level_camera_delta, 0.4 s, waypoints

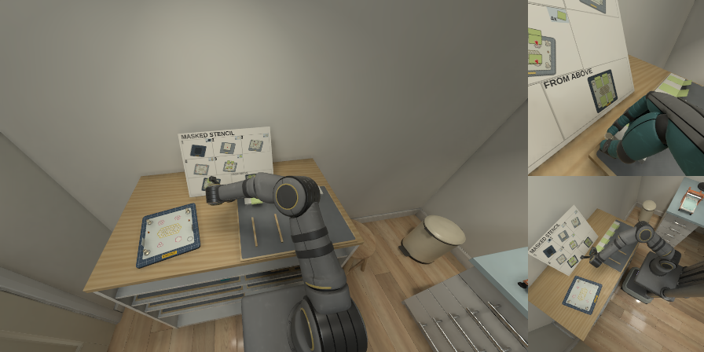R -118 609 548, -23 85 48, 90 0 43, 1, tips 13 29 104, 13 50 105, 5 37 59. Base. Camera 659, 0 68 74, 100 0 0

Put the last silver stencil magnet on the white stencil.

R434463419500476500499t500505498i501495498m500500499 B500500500
